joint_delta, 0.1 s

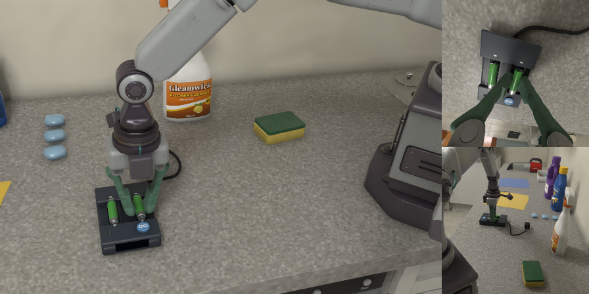R joints -41 73 63 -1 43 86, 404 344 38, 1 0 -100, -70 -71 -1, 12. Camera 38 801 547, 37 -74 -56, -88 -48 6

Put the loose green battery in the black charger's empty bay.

R501500499500500499510
